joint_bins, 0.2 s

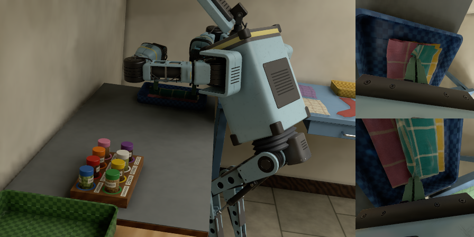R joints 131 4 -98 120 -88 97 -97, 340 -12 61, 16 -26 -95, 50 -81 31, 2. L joints 115 37 -83 112 -100 77 -75, 507 88 63, 18 -26 -95, 48 -82 32, 2. Torso joints 336. Base. Camera -838 1791 720, 54 -77 -35, -79 -60 11

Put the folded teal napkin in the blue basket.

126 116 123 123 126 130 134 8 122 138 128 137 122 119 127 8 128 128 128 128
